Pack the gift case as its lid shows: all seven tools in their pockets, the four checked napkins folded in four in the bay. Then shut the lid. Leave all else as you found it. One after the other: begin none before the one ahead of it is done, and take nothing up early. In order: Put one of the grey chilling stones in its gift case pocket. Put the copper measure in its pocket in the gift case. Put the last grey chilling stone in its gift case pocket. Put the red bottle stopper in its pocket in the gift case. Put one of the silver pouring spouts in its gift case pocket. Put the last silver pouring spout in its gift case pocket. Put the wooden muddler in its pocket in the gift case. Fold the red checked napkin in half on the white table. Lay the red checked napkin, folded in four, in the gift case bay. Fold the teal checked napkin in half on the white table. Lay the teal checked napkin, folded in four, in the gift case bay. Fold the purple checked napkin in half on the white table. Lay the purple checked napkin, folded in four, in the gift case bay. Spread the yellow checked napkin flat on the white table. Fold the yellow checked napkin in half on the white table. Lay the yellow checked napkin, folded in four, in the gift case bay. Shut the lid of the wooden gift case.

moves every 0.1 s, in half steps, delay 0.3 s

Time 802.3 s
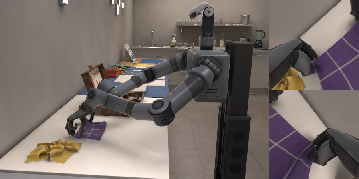C512 R434631670500599517400500499026t517526623i525568625m506568624r487540566e522576727 L430630615500600500599500486026t517474623i525432625m506432624r487459566e529587559

hold
R494480503t500497500i500502500m500503500 L498478500t500503500i500497500m500497500
R490460505498498500500t500496500i500503500m500504500 L496458500502502500500
R496450504494490499500t500495500i500505500m500505500e498472522 L496450504500512500500t500505500i500495500m500495500
R506452503494482499500t500497500i500503500 L501460506500522500500t500503500i500498500m500497500
R516464500494474499500t500497500i500503500m500503500 L501470508500528500500t500503500i500497500m500497500
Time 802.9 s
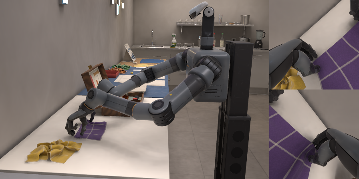C512 R434630670500599517400500499027t517525623i526569624m506568624r487540566e522575727 L430629615500600500599500486027t517475623i526431625m506432624r487460566e528586559

R526484497496470498500 L503484508500530500500t500502500
R528492497496470498500 L505490508500532500500t500502500i500498500m500498500
R528492497496470496500t500498500i500502500m500501500 L505490508500532500500t500502500i500498500
R528492497496470496500 L505490508500532500500i500499500
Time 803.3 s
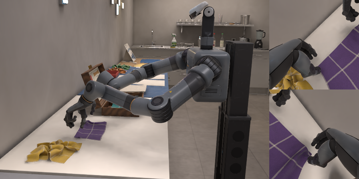C512 R435620670499599513401501486036t516520623i526573624m506574624r487540566e522571733 L429620616500600500596500472036t517479623i526427625m506427624r487460566e527582557

R528492497496470496500m500501500 L505490508502532500500t500502500i500499500m500498500
R528492497496470496500m500501500 L505490508502532500500
R528492497496468498500t500499500i500501500m500502500 L503490506500530500500i500499500
R528492497498468498500 L503490506500530500500t500501500i500499500
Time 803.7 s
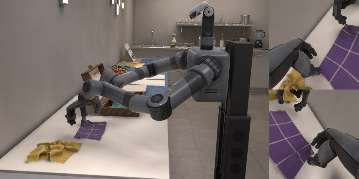C512 R441619669498600509408501462041t516518623i526576624m506575624r487540566e527569741 L430618618500600500585500447040t517482623i526425625m506425624r487460566e526579556

R526492497498470496500t500498500i500502500 L505490508500532500500t500501500i500498500m500499500
R526490497496470496500 L505490508500532500500
R528490497496470496500m500501500 L503490508500532500500t500502500m500499500
R528492497496470498500 L503490508500532500500
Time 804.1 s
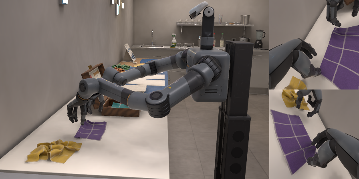C512 R447617669498600506419502441043t516517623i526576624m506577625r487540566e529566746 L431616619500600500571500429043t517483623i526424625m506423624r487460566e524576556

R526492497496470498500t501499500i500501500m500501500 L503490508502530500500i500499500m500499500
R526494497498472496500m500501500 L505492506500528500500
R522492498498476496500t500499500m500501500 L505492506500526500500i500499500m500499500
R518494498498482498500 L503494506500520500500
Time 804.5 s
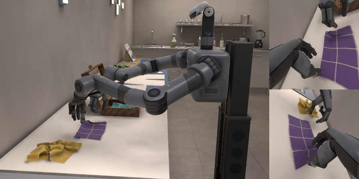C512 R452615668498600503432501426045t516516623i526578624m506578625r487540566e531564749 L432614621500600500554500416045t516484623i526422625m506422624r487460566e522574558

R512496499498486498500 L502496504500514500500
L500496502500508500500
R502498500 L500498500
R500500500500500500500
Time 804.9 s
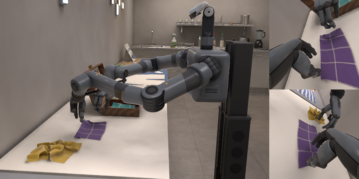C512 R457614667499600500448500415047t517515623i526578624m506579625r487540566e532562750 L432613622500600500536500407047t516485623i526421625m506421624r487460566e519572561

R500500500
R502500498
R501502492500496500500 L501502506500504500500
R501506486500492500500 L499506514500508500500e493492511
R498510478500486500500 L500510524500512500500
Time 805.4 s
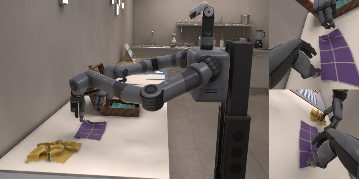C512 R458614667500600500450500414047t517515623i526578624m506579625r487540566e532562750 L432612622500600500534500406047t516485623i526421625m506421624r487460566e519572562

R499512470500484500500 L501512528500516500500
R499514466500482500500 L501514530500518500500
R501514468500482500500 L499514530500518500500
R501512468500482500500 L499514530500518500500
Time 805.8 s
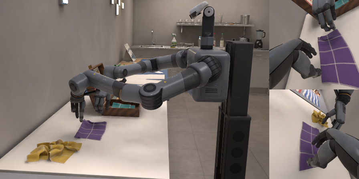C512 R458615663500600500456500410047t517515623i526578624m506579625r487540566e529563747 L432614626500600500527500404047t516485623i526421625m506421624r487460566e516571566

R501512468500482500500e479498474 L501514530500518500500
R499512468500482502500e479500472 L501512532500516500500
R499514468500484502500 L501514530500518500500
R499518468500484500500 L501518530500518502500
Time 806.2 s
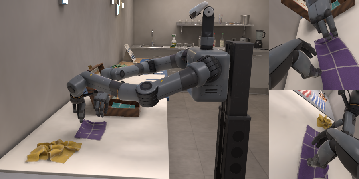C512 R458618657500600500467500406047t517515623i526578624m506579625r487540566e526565743 L432617632500600500515500401047t516485623i526421625m506421624r487460566e514570572

R499524468500482500500 L501526528500516502500
R499532468500482500500 L501532528500516500500
R497538472500484500500 L502538524500516500500
R498540482500490500500 L502540516
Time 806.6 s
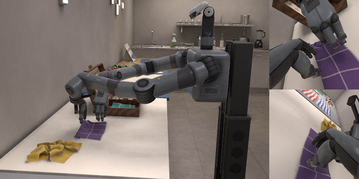C512 R457622649500600500481500402047t517515623i526578624m506579625r487540566e521567734 L432621639500600500501500400047t516485623i526421625m506421624r487460566e511568583

R499538494 L501538506498504500500
R500532498 L500530500
R502522500 L500522500
R502512500 L500512500
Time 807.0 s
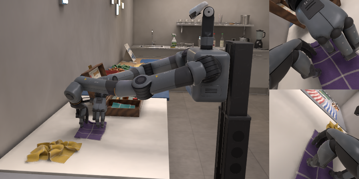C512 R457630644501600500491500400047t517515623i526578624m506579625r487540566e520571728 L433629643500600500492500400047t516485623i526421625m506421624r487460566e510567594

Lt500501500
L498506500500500500500
Rt501499501i500501501
Lm500499501
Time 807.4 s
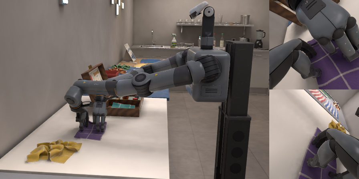C512 R457633644500600500491500400047t516515623i526578624m506579625r487540566e520572727 L433632643500600500491500400047t516485623i526421625m506421624r487460566e510566598

Rt501503500i500498500m500497500 Lt500497500i500503500m500502500
Rt501506500i500497500 L500504498t500494500
R500506502t502516498i499492499m500493499r500500498 Lt501484498i499507499m500507499r500500498
Rt502526495i499488498m500489497r500500497 Lt502475495i499512498m500511497r500500497
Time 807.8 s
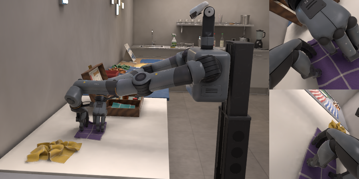C512 R457633644500600500491500400047t516515624i526578625m506579625r487540566e520572727 L433632643500600500491500400047t517486623i526422625m506422624r487460566e510565599

R500506500i499489498m500489497 Lt502478495i499512498m500511497
R500504500500500500500t501509498m500493499r500500497 Lt501491498i499507499m500506499r500500497
Rt500498501i500497500m500498501r500500497 Lt499502501i500503500m500502501r500500497
Rt499493503i500500501 Lt499507503i500500501m500500502
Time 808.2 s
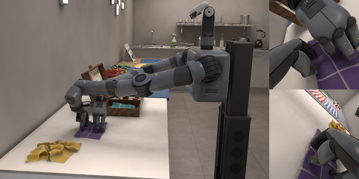C512 R457633644500600500491500400026t517529622i526571624m506571623r487541565e520572728 L433633643500600500491500400026t518471622i526429624m506428623r487459565e510566598

Rt499494502m500501501r500500497 Lt499507502r500500497
Rt499495502m500500501 Lt499505502
Rr500501499 Lm500500501r500499498
Rt500501500i500498500m500498500r500501501 Lt500498500i500501500m500502500r500499501
